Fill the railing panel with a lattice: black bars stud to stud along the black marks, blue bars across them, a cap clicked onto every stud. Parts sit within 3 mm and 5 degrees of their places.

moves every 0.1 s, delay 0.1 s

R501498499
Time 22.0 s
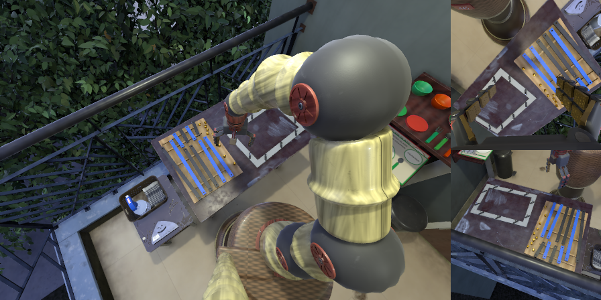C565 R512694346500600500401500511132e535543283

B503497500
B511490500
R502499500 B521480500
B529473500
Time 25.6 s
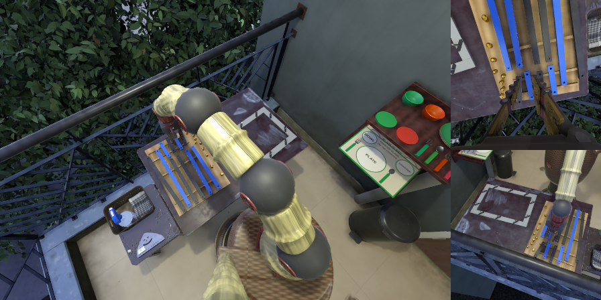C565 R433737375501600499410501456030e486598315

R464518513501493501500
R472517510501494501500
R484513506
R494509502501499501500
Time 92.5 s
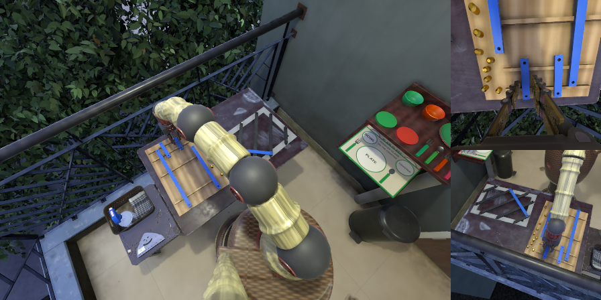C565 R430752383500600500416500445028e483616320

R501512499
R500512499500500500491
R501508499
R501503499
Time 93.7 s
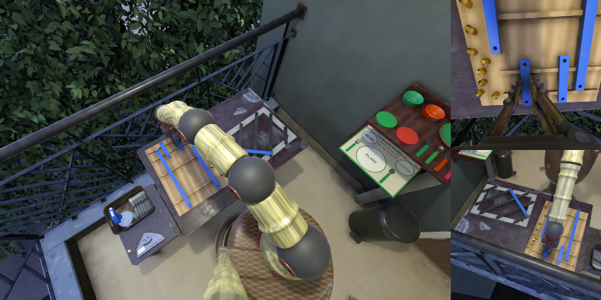C565 R430759383500600499416500445020e483622321

R501491499
R502482498
R509469496501498500500
R520464492500496500500
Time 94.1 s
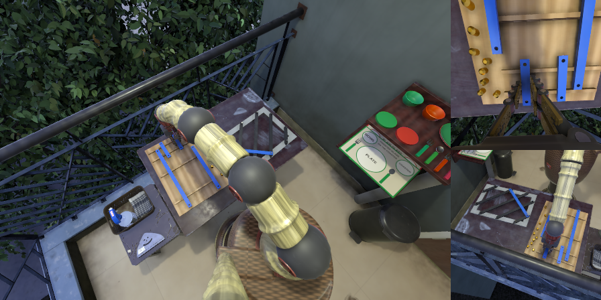C565 R431754382500600500416500445020e485615320

R533471488500492500500
R546486483499489500500
R552496480499488500500
R552497480500488499500
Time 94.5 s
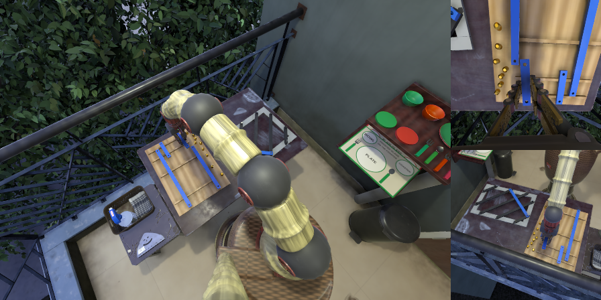C565 R446746377499600500424499435020e493598319

R552498480500487499500
R552498480500487499500
R552498480500488499500
R552498480500488499500
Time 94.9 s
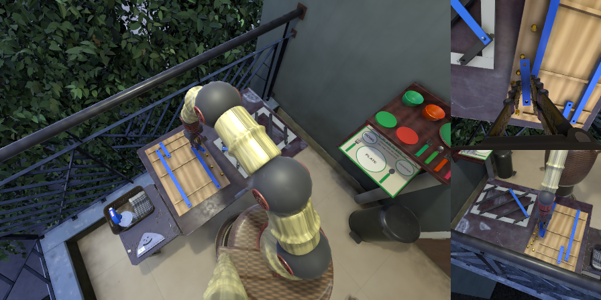C565 R468746369499600501438500421020e503589317

R552498480499487499500
R552498481499487499500
R552498481500488499500
R552498480500488499500
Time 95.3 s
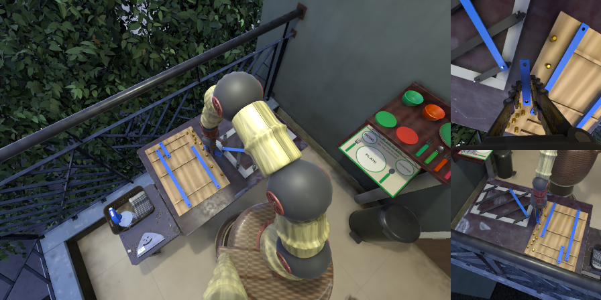C565 R490746360499600500454500411020e515582316

R552498480500487499500
R552498480500487499500
R552498480500488499500
R551498481500488499500
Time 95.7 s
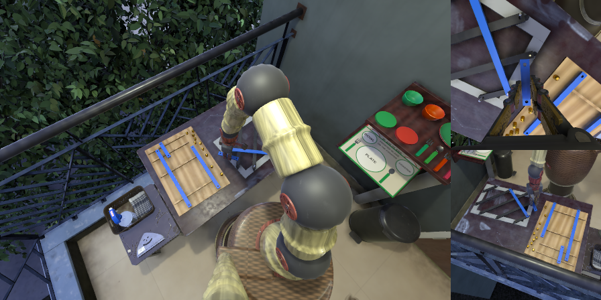C565 R513746352500600500472500404020e527578316

R546501482500489499500
R539504485500491500500
R526508490499494499500
R514511495500497499500
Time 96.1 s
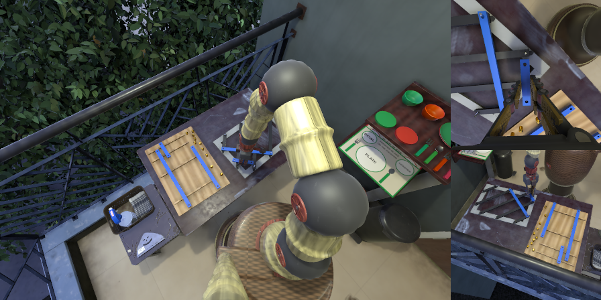C565 R530747345499600500487500401020e537578317

R505511498
R501508499
R500503500500500500500
hold
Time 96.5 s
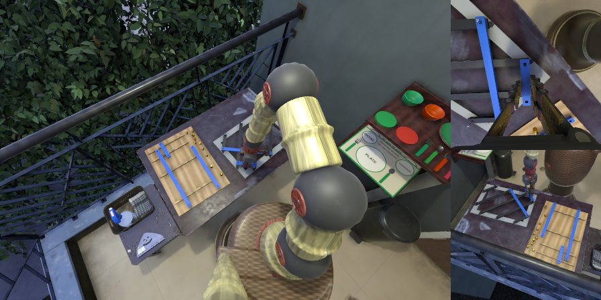C565 R533752344500600500489500401020e537581319

R501498499
hold
hold
R500501499
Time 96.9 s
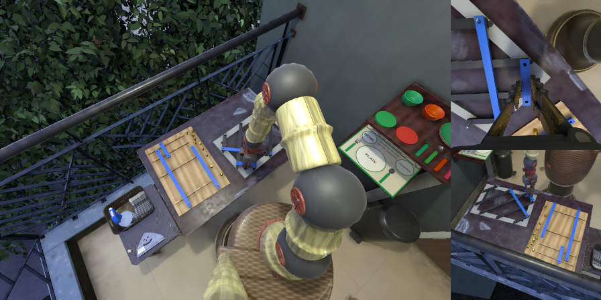C565 R533752344500600500489500401020e537581319

R501503499
R501504499
R501503499
hold
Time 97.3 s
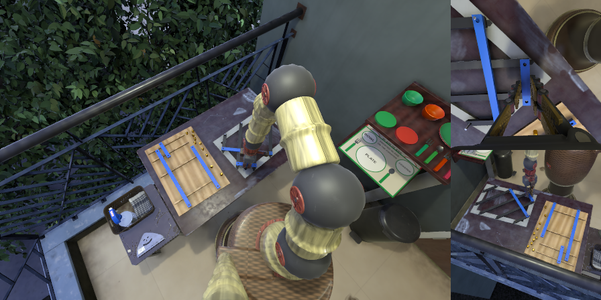C565 R533755344500600500489500401020e537584320

hold
hold
R500502499
R500507500
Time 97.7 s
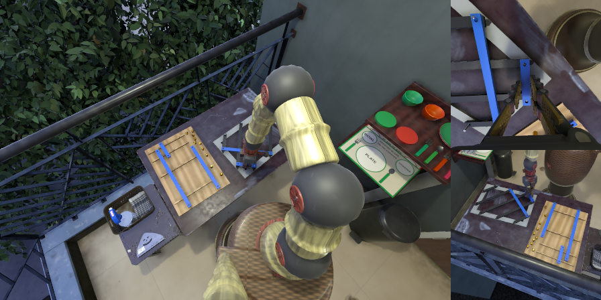C565 R533756344500600500489500401020e537584321

R501508500
R501506500500500500510
R501503499500500500509
hold
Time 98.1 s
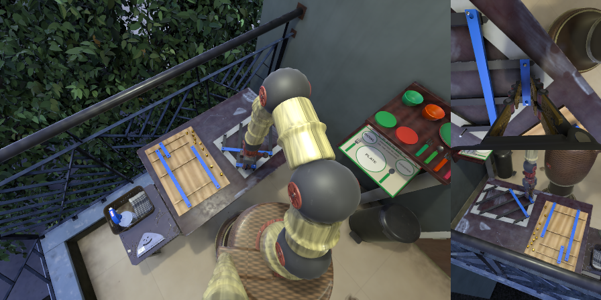C565 R533759344500600499489499401020e537587322

hold
hold
hold
hold
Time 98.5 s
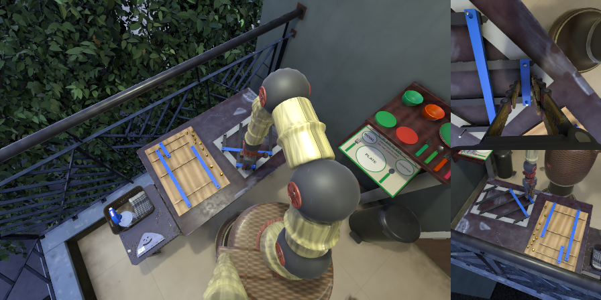C565 R533759344500600499489499401029e536587323

hold
R500492499
R499485499
R495474499501502500500
R489467498500505500500
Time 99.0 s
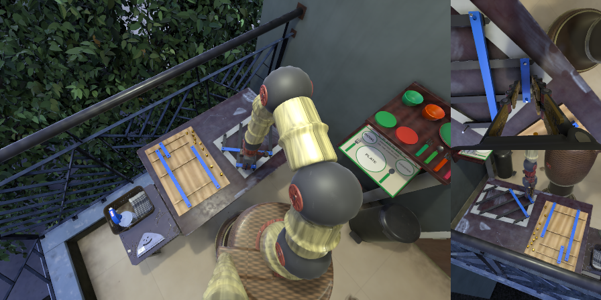C565 R532753344500600500488500401029e536582319

R476473499500510500500
R464485499500515501500
R459494499499518501500
R459497500499518500500
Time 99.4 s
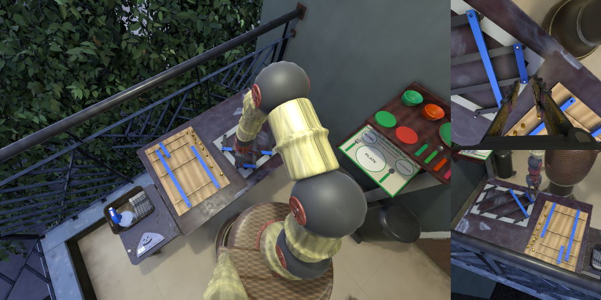C565 R518746344500600500468500405029e528576314

R459499499500517500500
R459499498500517501500
R459498498500518501500
R459498499500518501500
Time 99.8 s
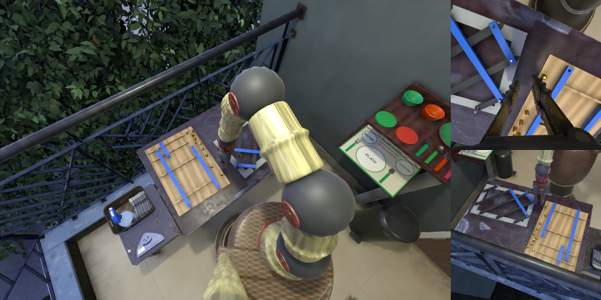C565 R500746344501600500444501417029e516578312

R459499498500517501500
R459499499500517501500
R460499499500517501500
R462501499500516501500
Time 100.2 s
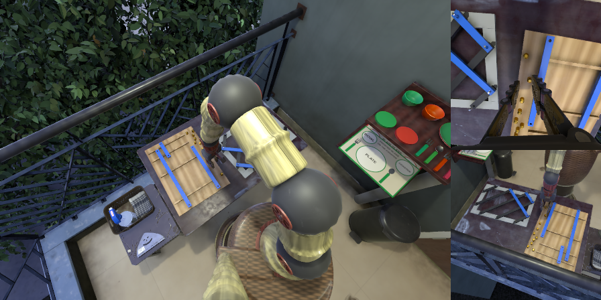C565 R483746344501600500425501434029e506580309

R471507498500513501500
R481512499500509501500
R492512500
R498509500
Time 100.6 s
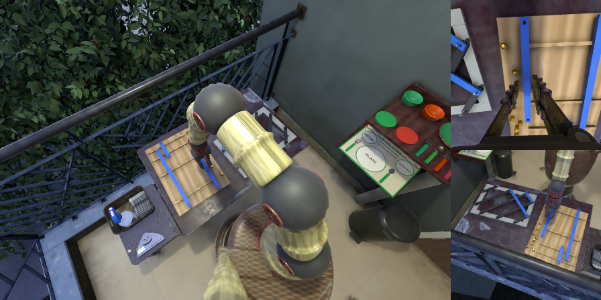C565 R473751344501600500416501445029e500586309

R501504499
hold
hold
hold
R501504499
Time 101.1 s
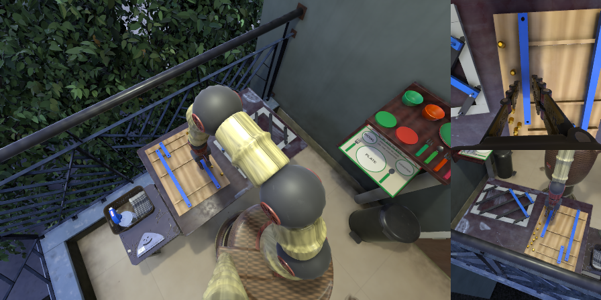C565 R473752344500600500416500445029e499587310

R501509499
R501512499
R501512499500500500491
R501509498
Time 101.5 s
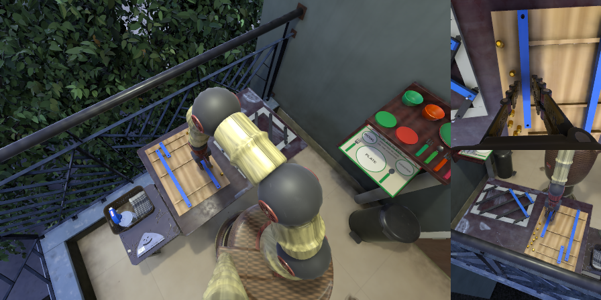C565 R473757344500600499416500445029e498591312

hold
R500499500
hold
R501498499500500501493
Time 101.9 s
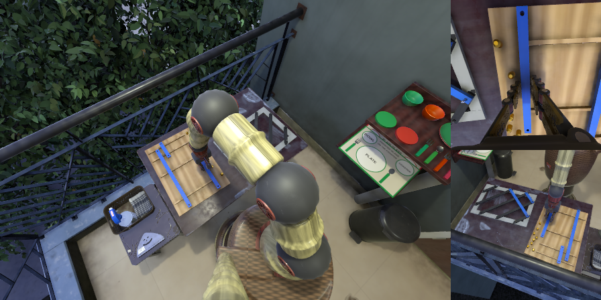C565 R473759344501600500416500445021e498592312

Re496502504
R501498499501500500492
hold
hold
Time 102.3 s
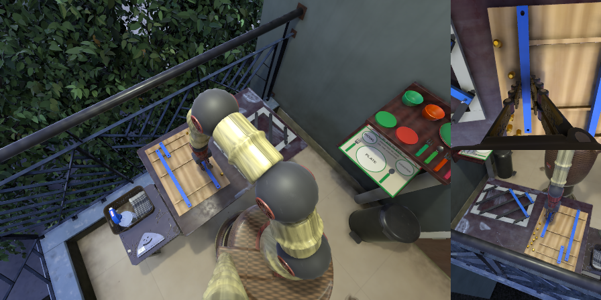C565 R473759344500600500416500445020e497592312

hold
hold
hold
R501491499
R502482500
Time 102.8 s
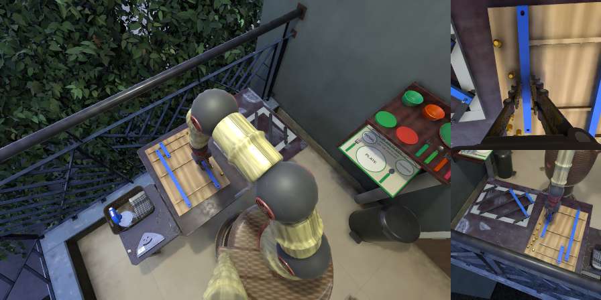C565 R474759344500600500416500445020e498591312

R508470506500498500500
R517463512500495500500
R530471522500492500500
R541486530500490500500
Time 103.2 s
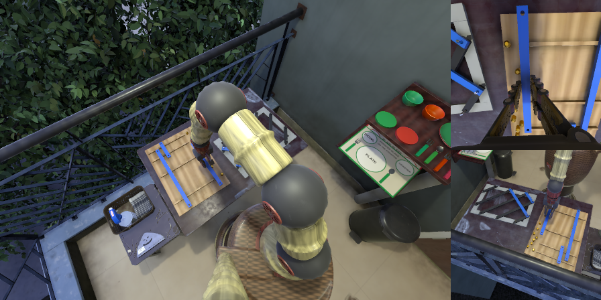C565 R479747348500600500419500441020e506582311

R545496534500488500500
R545497534500488499500
R545497533501488499500
R545497534501488500500
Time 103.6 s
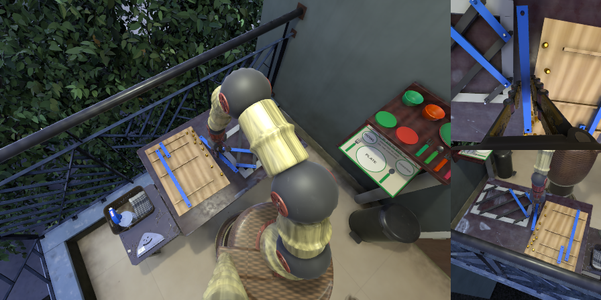C565 R497746361500600499431499427020e519583319

R546497533501488499500
R546497534501488499500
R546497534501488499500
R546497534501488500500
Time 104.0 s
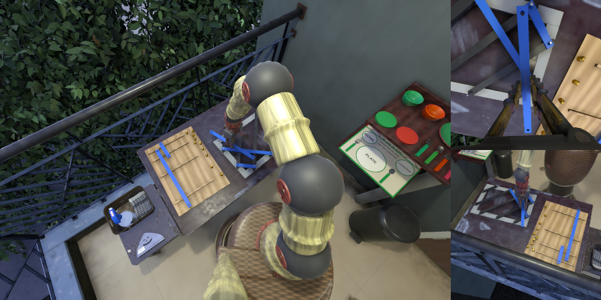C565 R517746376500600499446499416020e532586326

R545497533501487500500
R545497533501487499500
R546496534501488499500
R546497534501488499500
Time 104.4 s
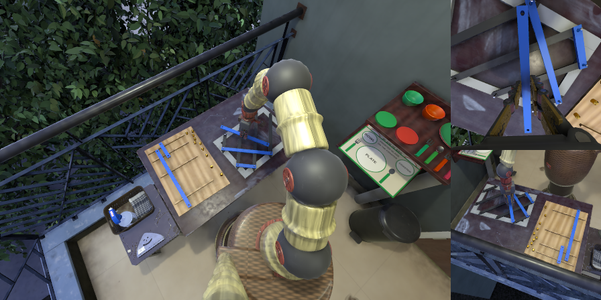C565 R536746391500600499463499407020e544590332

R545497534501488500500
R544497533501488500500
R541498530501489499500
R536502526501491499500
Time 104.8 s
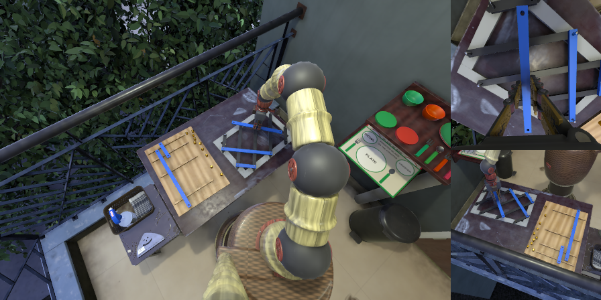C565 R555746405499600499481499402020e555597337

R524507517501494499500
R512510509501497500500
R504510502
R501507500
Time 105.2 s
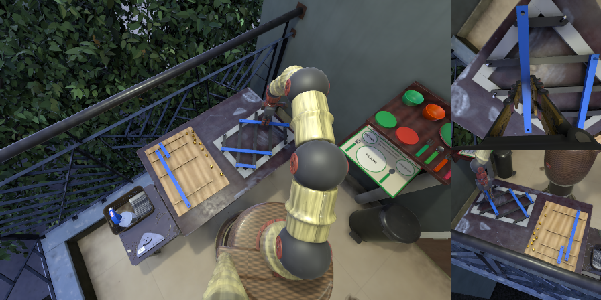C565 R564751411499600499489499401020e558604340

R500502499
hold
R500497499
hold
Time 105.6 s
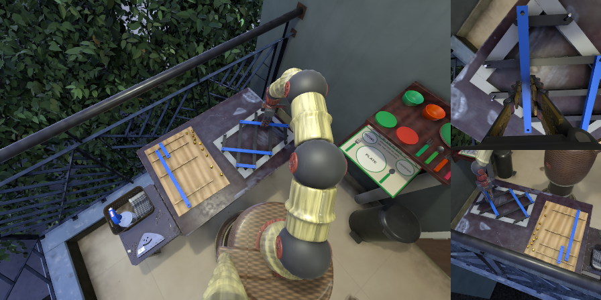C565 R564752412500600500489500401020e558605340

hold
hold
R501499499
R501501499
R501503499
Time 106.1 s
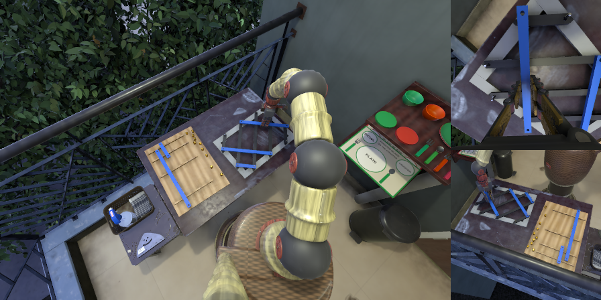C565 R564753412500600500489500401020e559606341

R500502499
hold
hold
R501497499
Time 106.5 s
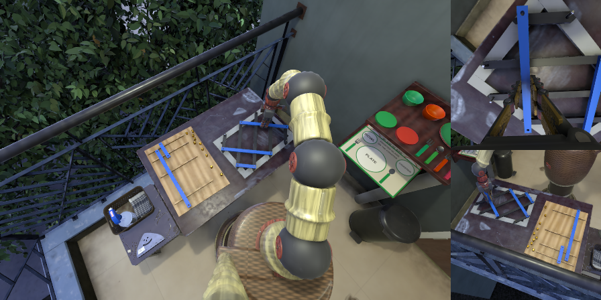C565 R564755412500600500489500401020e558607341

hold
hold
hold
R500501499
R500505499
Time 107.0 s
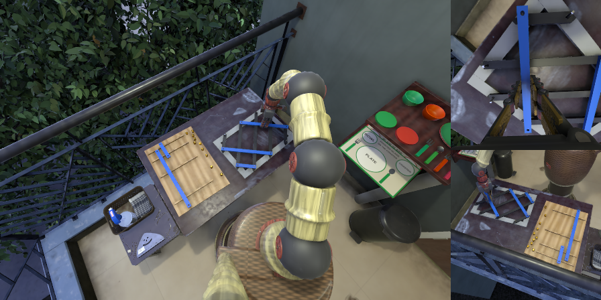C565 R564755412500600500489500401020e558608341

R501507498
R501506499500500500510
R501503499500500500508
hold
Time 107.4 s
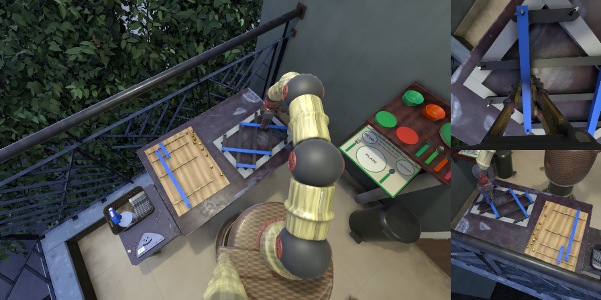C565 R564759412500600499489499401020e559610342

hold
hold
R500499499
hold
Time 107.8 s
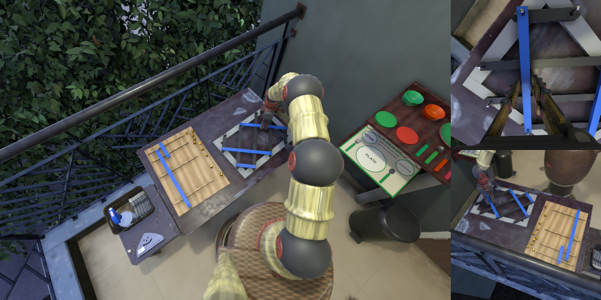C565 R564759412500600500489500401028e559611342

hold
hold
hold
R501492499
R500484498
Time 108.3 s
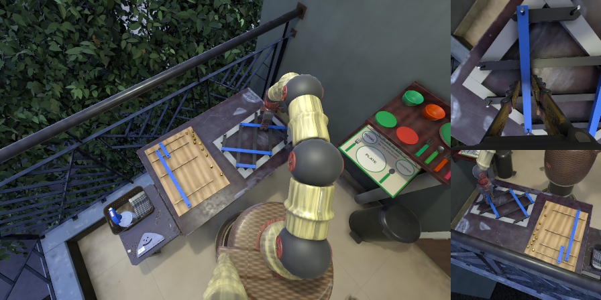C565 R564758412500600500489500401028e558610342

R493472497500501500500
R484466494500503500500
R469472491500505500500
R456486486500507500500
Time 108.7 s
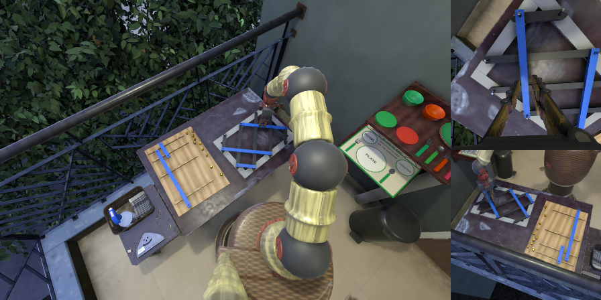C565 R556747410500600500485500401028e554599338

R449496484499508500500
R448498485499508500500
R449498486500508501500
R450498485500508501500
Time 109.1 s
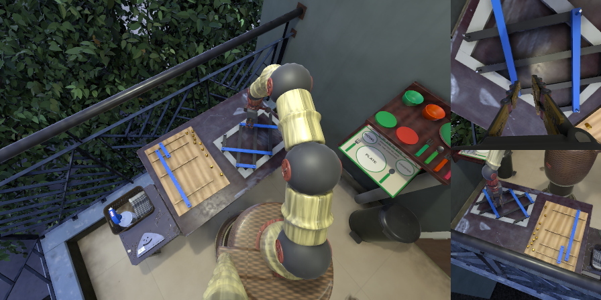C565 R534746404500600500473500404028e541596336

R450498484500508501500
R449498485500508501500
R449498485500508501500
R449498485500508501500
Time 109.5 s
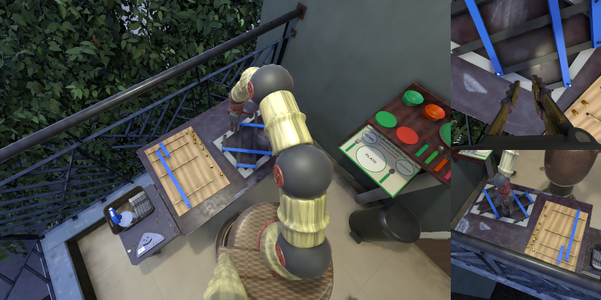C565 R512746398500600500461500408028e528595333

R450498485500508501500
R450498484500508500500
R449498484500508500500
R449498485500508501500
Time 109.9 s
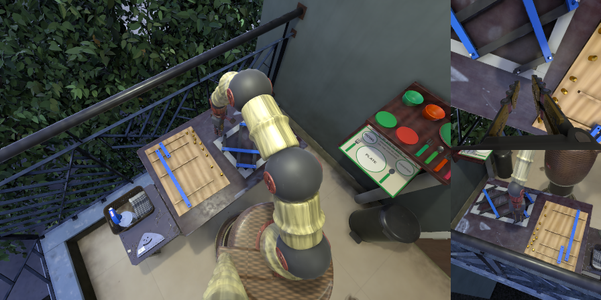C565 R490746391501600500450501413028e515595329

R449498485500508501500
R450498485500507501500
R450498485499507501500
R450498485499508501500
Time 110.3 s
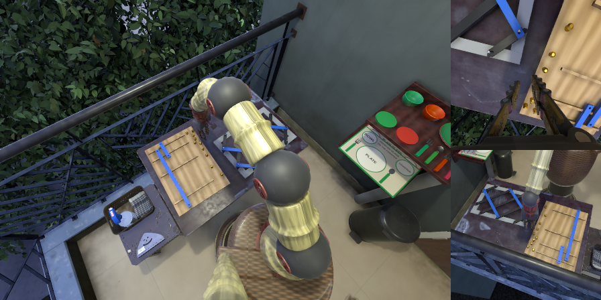C565 R468746386501600500440500420028e503598325

R449498484500508501500
R449498484500508501500
R449498484500508501500
R449498485500508501500
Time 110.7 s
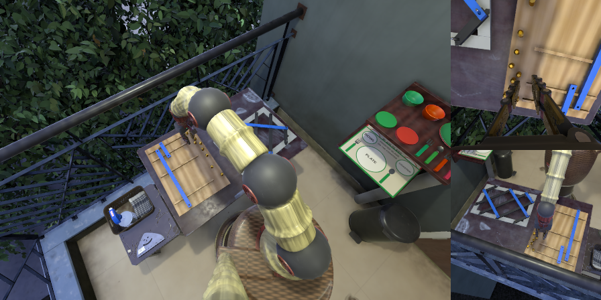C565 R445746379501600500431500428028e491602320

R450498485500508501500
R450498485500508501500
R451498485500508501500
R455500486500507501500
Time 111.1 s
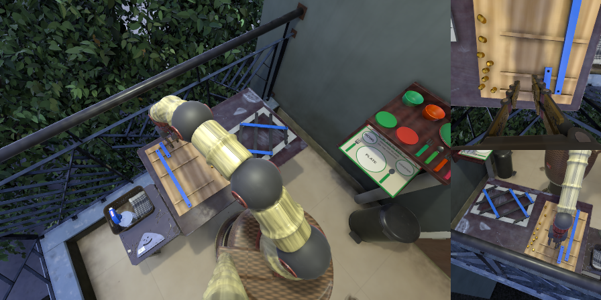C565 R423746373501600499422500437028e480609315

R466506489500505501500
R477511492501504501500
R489512496
R498509499
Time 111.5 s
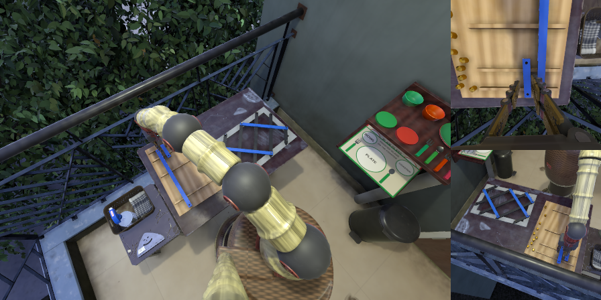C565 R412750370501600500419501442028e475617313

R502505499
hold
hold
hold
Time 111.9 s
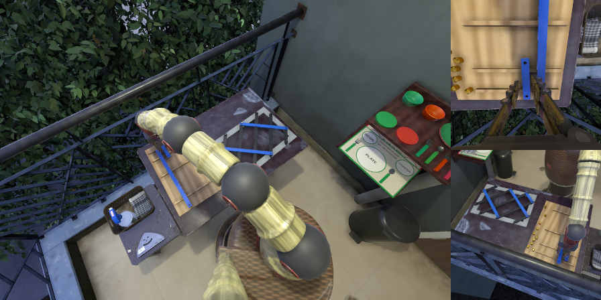C565 R412752370500600500419500442028e474618313

hold
R501503499
R501508499
R501512499
R501512499500500500491
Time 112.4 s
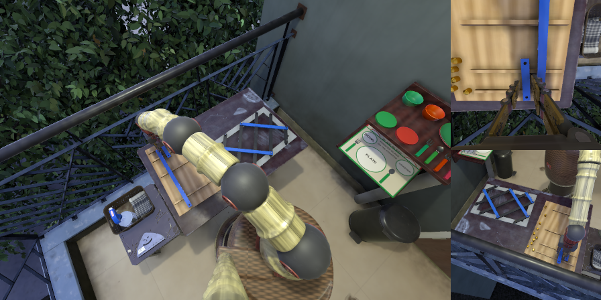C565 R412755370500600500419500442028e474621313

R502508498
R501502499
hold
R501499499500500500490
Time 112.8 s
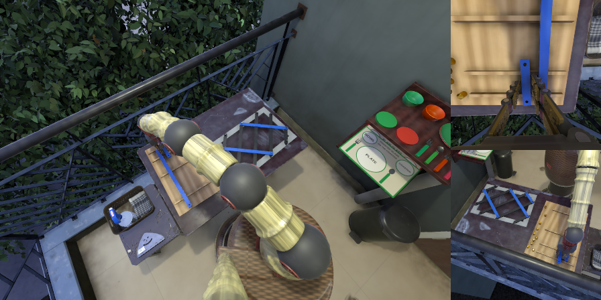C565 R412759370500600500419500442021e474624313

hold
hold
R501498499500500500492
hold
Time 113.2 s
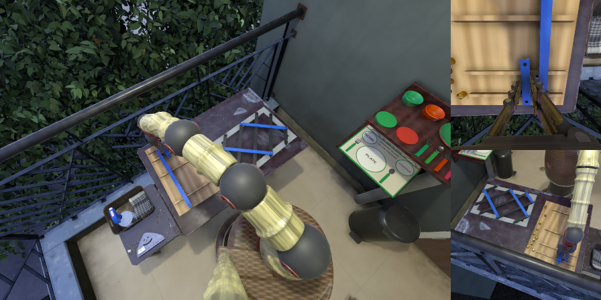C565 R412759370500600500419500442020e473624314

hold
R501491499
R502483499
R508470503500499500500
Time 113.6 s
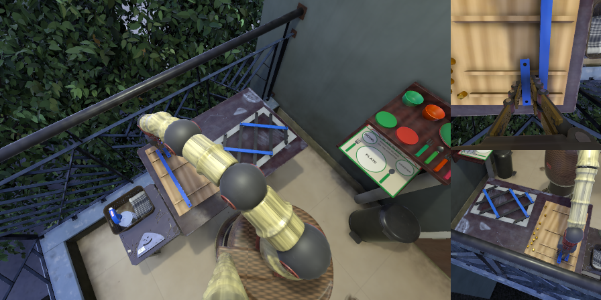C565 R413757370500600500419500442020e474621313

R518463506500497500500
R533471513500495500500
R545485518500493500500
R551496520499492500500
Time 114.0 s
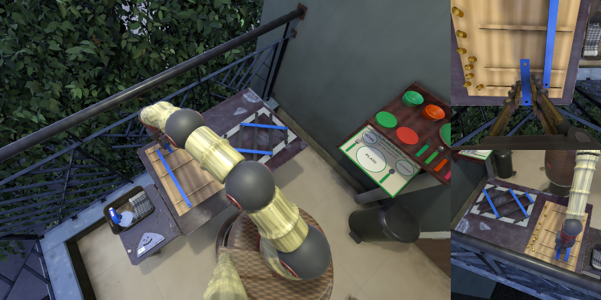C565 R423746375500600500422500437020e482609316

R550497521500492500500
R550497521500493499500
R550497521501493499500
R551497520501492499500
